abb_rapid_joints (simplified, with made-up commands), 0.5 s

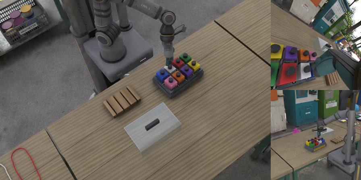R joints -27 -5 16 125 -41 62 104, 366 147 130, 0 0 -100, 76 -65 0, 0, tips 25 44 70, 14 44 106, 5 38 66. Torso joints 521. Base. Camera 1025 -375 1285, -47 23 -85, 57 81 -10
MoveAbsJ [-26.8,-4.7,16.2,125.1,-41.4,61.7,104.2], v10, fine, tool0;
g_MoveTo 0.0;
Set_thumb [25.0,44.5,70.2];
Set_index [14.2,43.8,105.7];
Set_middle [4.9,37.8,66.2];
Set_torso [521.5];
Set_base [0.0,0.0,0.0];

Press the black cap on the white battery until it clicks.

MoveAbsJ [-26.7,-3.5,16.4,126.8,-42.7,59.7,106.7], v30, fine, tool0;
Set_thumb [18.8,38.1,67.9];
Set_index [14.3,40.3,104.6];
Set_middle [5.1,37.0,62.7];
Set_base [0.0,0.1,0.0];
